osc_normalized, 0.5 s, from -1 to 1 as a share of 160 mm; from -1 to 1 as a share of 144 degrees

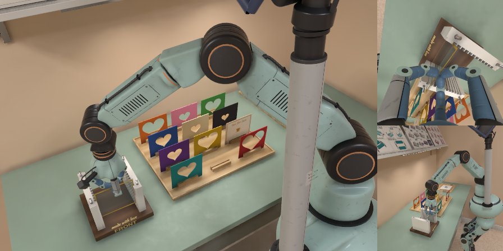R 326 488 148, 7 0 -100, 100 -1 7, 3, tips 0 -11 133, 7 5 133, -7 5 133. Base. Camera -340 584 876, 69 -37 -62, -49 -87 -4

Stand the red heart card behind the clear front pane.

[0.015, -0.541, 0.265, 0.001, 0.004, 0.000, 0.51, 0.000, -0.078, 0.002, 0.080, 0.041, 0.002, -0.080, 0.041, 0.002, 0.000, 0.000, 0.000]
